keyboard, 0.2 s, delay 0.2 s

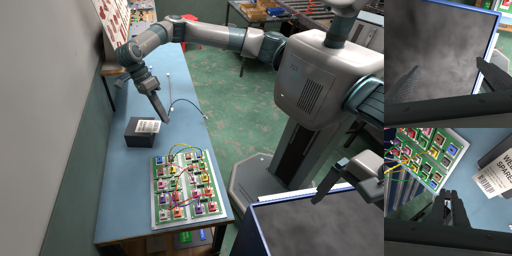R -109 550 618, 40 88 -25, -48 44 76, 13. L 308 446 170, 0 100 0, -47 0 88, 128. Base. Camera 1509, -1 70 72, 100 1 0

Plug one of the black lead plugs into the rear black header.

R> a4 f12 s20 i5 e4 l5 x13
